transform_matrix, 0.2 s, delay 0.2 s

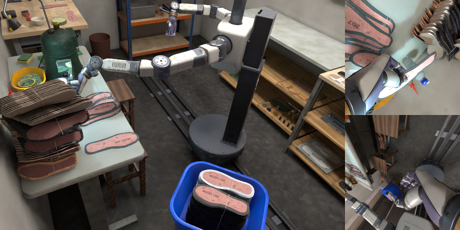R 534 -113 923, -42 91 2, 12 7 -99, 47, tips 15 16 124, 21 78 125, 4 77 126, -12 78 122, -28 80 109. L 664 807 915, 68 73 0, 17 -16 97, 0, tips 15 -39 124, 20 -55 125, 4 -51 125, -13 -47 122, -28 -49 109. Base. Camera -267 1540 1706, 30 -70 -65, -89 -45 6
right matrix: 0.900 0.118 -0.420 0.534 0.415 0.071 0.907 -0.113 0.137 -0.990 0.015 0.923; gripper: 0.047; thumb: 0.015 0.016 0.124; index: 0.021 0.078 0.125; middle: 0.004 0.077 0.126; ring: -0.012 0.078 0.122; little: -0.028 0.080 0.109
left matrix: -0.711 0.173 0.681 0.664 0.662 -0.161 0.732 0.807 0.237 0.972 0.000 0.915; gripper: 0.000; thumb: 0.015 -0.039 0.124; index: 0.020 -0.055 0.125; middle: 0.004 -0.051 0.125; ring: -0.013 -0.047 0.122; little: -0.028 -0.049 0.109
base: 0.000 0.000 0.000

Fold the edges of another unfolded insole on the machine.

right matrix: 0.900 0.116 -0.420 0.534 0.414 0.073 0.907 -0.113 0.136 -0.991 0.017 0.923; middle: 0.004 0.078 0.126; ring: -0.012 0.077 0.122; little: -0.028 0.081 0.109
left matrix: -0.741 0.185 0.646 0.665 0.626 -0.158 0.764 0.798 0.244 0.970 0.001 0.911; thumb: 0.013 -0.054 0.119; index: 0.020 -0.045 0.121; middle: 0.004 -0.044 0.122; ring: -0.012 -0.046 0.121
